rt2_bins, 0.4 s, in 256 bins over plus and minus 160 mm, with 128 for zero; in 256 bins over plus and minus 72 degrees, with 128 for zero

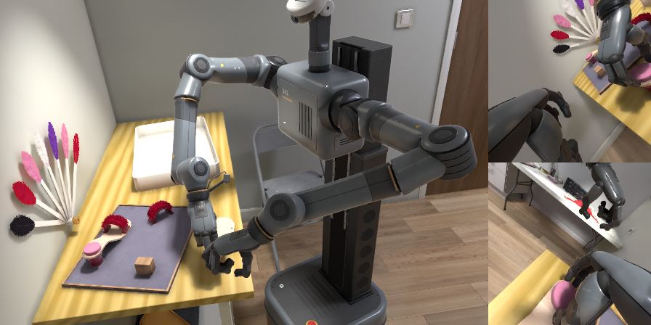R 511 149 69, -4 0 -100, 31 95 -1, 51, tips 18 10 124, 26 78 125, 6 77 125, -14 43 56. L 545 335 142, 28 8 -96, -85 49 -21, 22, tips 17 -20 108, 26 -73 109, 6 -44 74, -13 -40 66. Base. Camera 746 965 815, -35 -80 -50, -90 44 -8

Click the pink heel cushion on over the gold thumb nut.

0 121 106 138 128 128 128 92 127 128 128 128 131 128 128 131 128 128 126 133 128 128 128 128 128 128 194 128 128 128 128 128 128 128 128 128 128 128 128 128 128 128
